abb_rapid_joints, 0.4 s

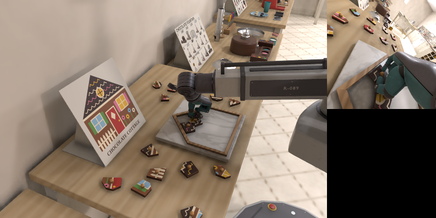R joints -35 80 68 -31 -100 123, 513 202 27, 1 1 -100, 3 -100 -1, 2, tips 18 31 104, 19 63 104, 7 32 72, -8 29 66, -17 31 57. Torso joints 670. Base. Camera -98 1014 721, 59 -59 -55, -69 -72 4
MoveAbsJ [-34.9,80.4,68.0,-30.8,-100.2,123.3], vmax, fine, tool0;
g_MoveTo 1.6;
Set_thumb [17.9,31.0,103.9];
Set_index [18.7,62.9,103.8];
Set_middle [7.1,32.3,71.5];
Set_ring [-8.2,28.6,65.8];
Set_little [-17.4,31.2,56.7];
Set_torso [669.6];
Set_base [0.0,0.0,0.0];

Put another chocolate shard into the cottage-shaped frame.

MoveAbsJ [-34.7,82.3,65.9,-31.4,-101.2,121.3], vmax, fine, tool0;
g_MoveTo 10.9;
Set_thumb [17.8,26.2,103.8];
Set_index [16.9,68.6,105.3];
Set_middle [6.0,35.3,84.6];
Set_ring [-8.6,30.9,75.8];
Set_little [-17.3,31.7,66.5];
